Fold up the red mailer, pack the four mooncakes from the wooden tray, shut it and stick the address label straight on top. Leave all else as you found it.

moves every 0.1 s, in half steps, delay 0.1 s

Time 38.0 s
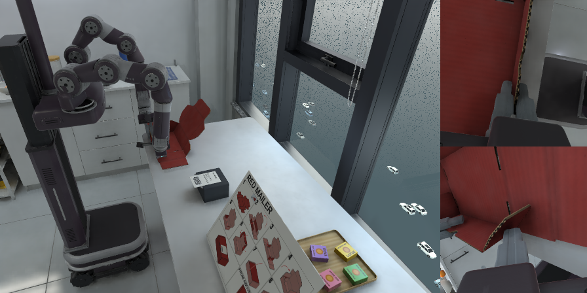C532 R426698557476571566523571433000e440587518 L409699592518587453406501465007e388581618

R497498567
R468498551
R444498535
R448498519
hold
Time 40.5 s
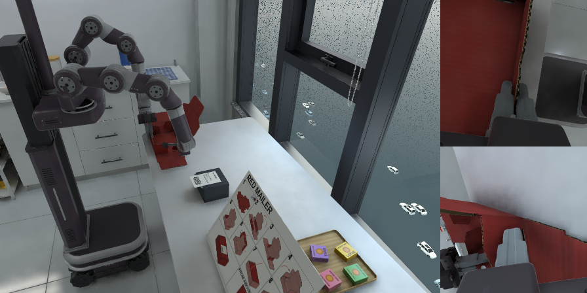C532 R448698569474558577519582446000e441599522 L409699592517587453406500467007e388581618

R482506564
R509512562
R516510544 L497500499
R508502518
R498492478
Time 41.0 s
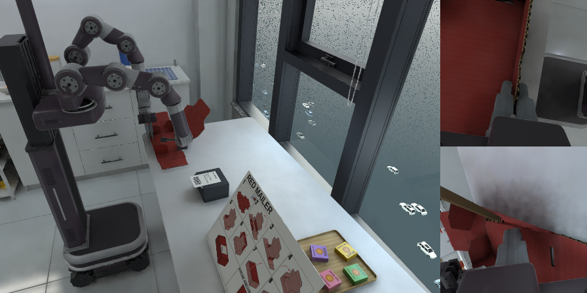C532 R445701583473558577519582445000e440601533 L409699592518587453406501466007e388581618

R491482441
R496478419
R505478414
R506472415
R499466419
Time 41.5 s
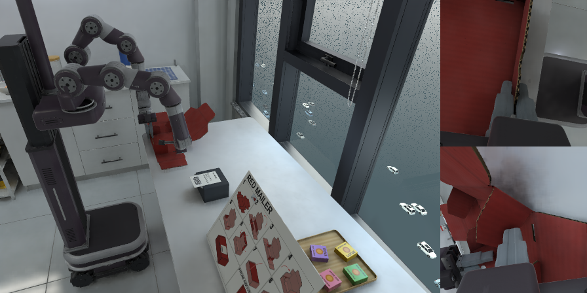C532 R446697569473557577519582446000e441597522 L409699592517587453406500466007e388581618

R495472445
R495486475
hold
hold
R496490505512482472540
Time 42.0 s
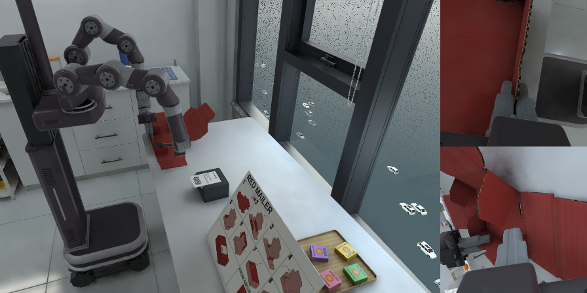C532 R446692558473557577519582446000e441592513 L409699592517587453406500466007e388581618

R493480509523462445540
R493476511528454433540
R494476513528454433540
R494478513528454433540
R494478513528454433520
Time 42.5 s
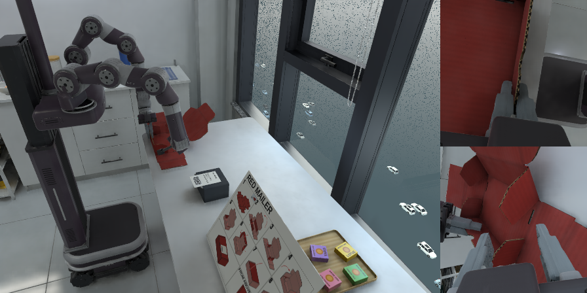C532 R445688560474553581565571474072e441590513 L409699592517587453406500466007e388581618

R494478513528454433500
R494480513529454432500
R493484516529454432500
R493486523527458435500
R491494552518472459500
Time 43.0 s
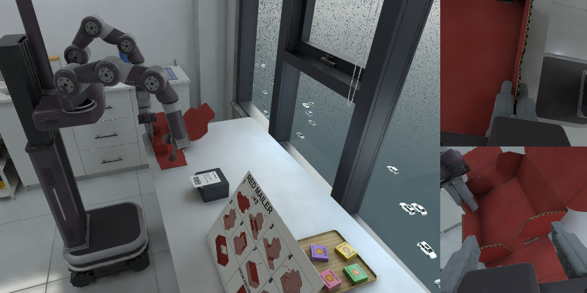C532 R444683563471547583596520522092e441589515 L409699592517587453406500466007e388581618

R492506577507488484500
R493532562
R492550526500502500500
R480536498
R467512487e503504494
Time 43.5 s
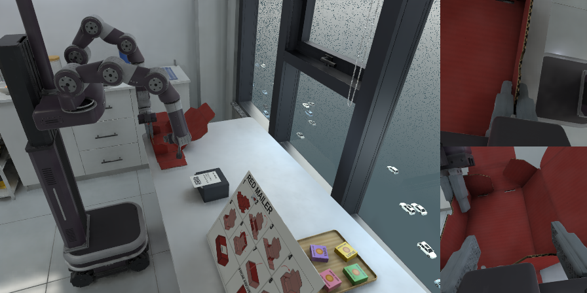C532 R442688576469545583594500535092e440595524 L409699592517587453406500467007e388581618

R451510484e507498491
R452514486
R467514491
hold
hold
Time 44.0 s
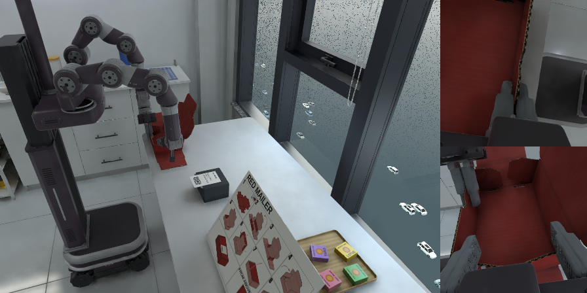C532 R434689573471545585594497534090e441595522 L409699592517587453406501467007e388581618

hold
hold
hold
hold
hold
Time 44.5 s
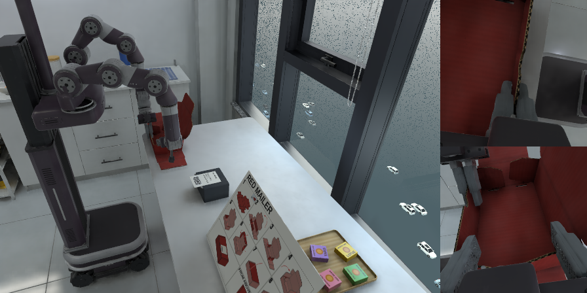C532 R434689572471545584594497534091e441595522 L409699592517587453406501467007e388581618

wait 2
R495510503
R489512504
R485512506496500505485
R482512508
R486508508
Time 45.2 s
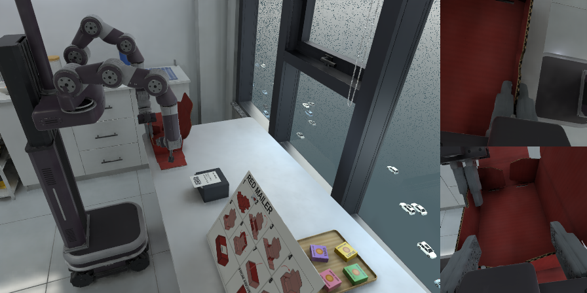C532 R433690573470545584594498534083e441595523 L409699592517587453406501466007e388581618

hold
R493506500
hold
hold
hold
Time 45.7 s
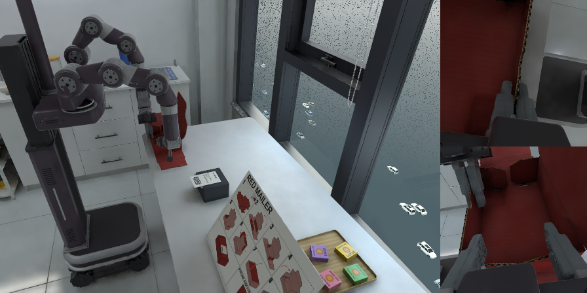C532 R431690574470546584594500534075e441595524 L409699592517587453406500466007e388581618

R496508500 L500498500500500500528
hold
R495510499 L497500499
hold
L495484508
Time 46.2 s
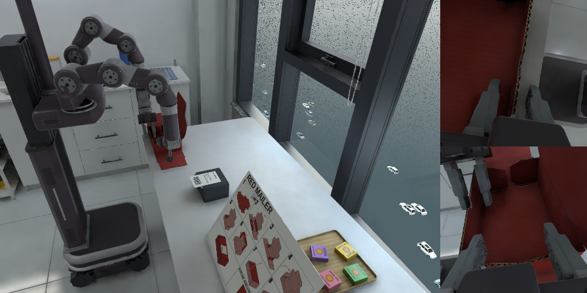C532 R431690574469545584594500534074e440595524 L409699592517587453406500466035e388581618

L491454524
L487428538
L486412543
L485406550
R496508500 L485404557
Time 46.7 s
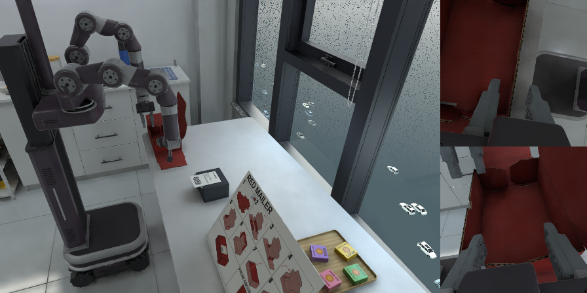C532 R431690574469545584594500534074e440595523 L406684600518587453406501466035e384568623

L485420562493488509500
L488452567484460524500
L491482575475438536500
R496510500 L490502582472428540500
L488510586471424542500
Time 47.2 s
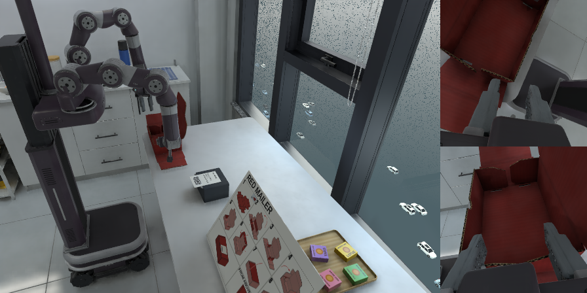C532 R431690574469545584594500535074e440595524 L403670618519583448423480440035e379554638

L490510585471422542500
R495508499 L491510587470422541500
L491510587472422540500
L490518582471430538500
L495532575467442531500
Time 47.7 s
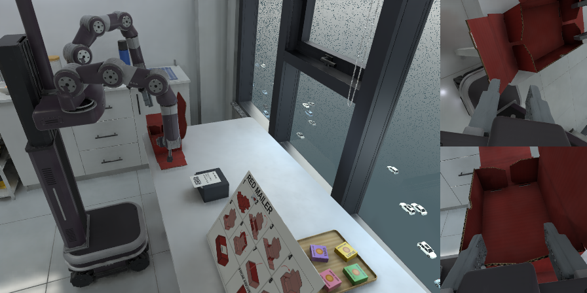C532 R431690574469546584594500535075e440595523 L401673641528577443489443418035e373561658

L501552564463462517500
L506576554459484501500
L511588526463500492516
L516586488472502491500
L524564454484502493500
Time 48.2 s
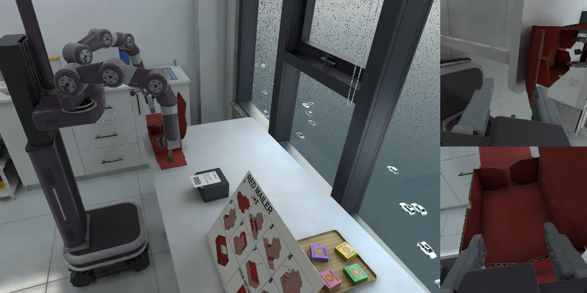C532 R431690574469546583594500535075e441595523 L403692653535555424509418444051e368596674

L527530431494500494500
L525498425
R496510498 L526480429
L523472433
L522468434
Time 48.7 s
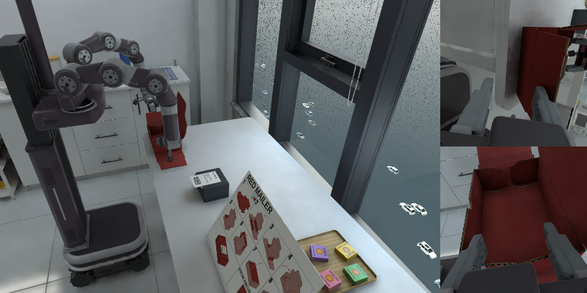C532 R431690574469545584594500534074e440595524 L409693637536552423507416446051e375598668

L520466435500500500509
L521466437
L518472448
L509484472
hold
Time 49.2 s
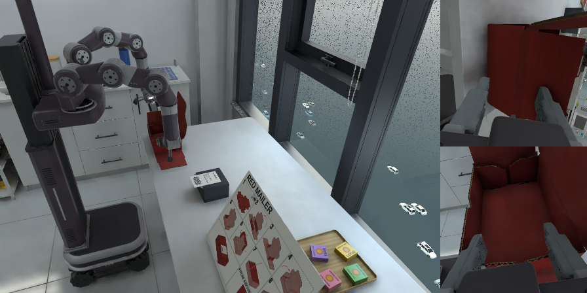C532 R432690574469545584594500535074e440595523 L414686623536553423507416446060e383588660

R494508501
hold
hold
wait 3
L500498496
R496510498
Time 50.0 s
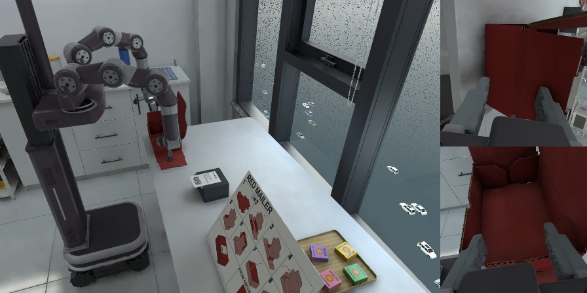C532 R431690574469546584594500535075e440595524 L414686623536552423507416446060e383588659

hold
hold
hold
L513500474515498498500
L522502450532496495500
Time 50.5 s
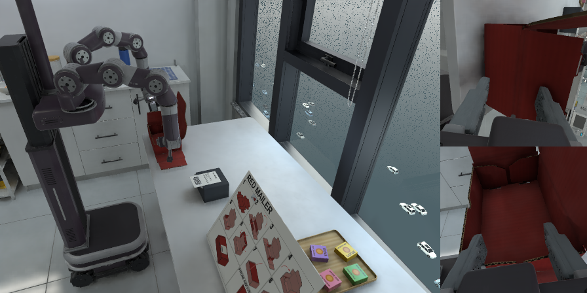C532 R431690574469545584594500534074e440595523 L414686622536552423507416446060e384588659

R496508498 L522508443549492492500e527444412
L516516451558488492500e515448396
L509520467562484496500e508456387
L504520484563480497500e504466380
R495510499e498508501 L506520494563476500500e499478375
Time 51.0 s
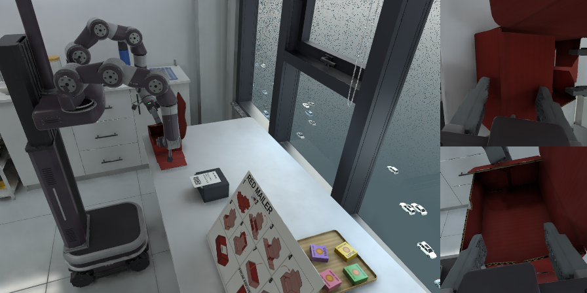C532 R431691574469545584594500535075e440595524 L419689612545576454510444417060e389576637

L507520500564474502497
L514522504558474501500
L518524508552476497497
L527530514540482488500
L529532522527488482496
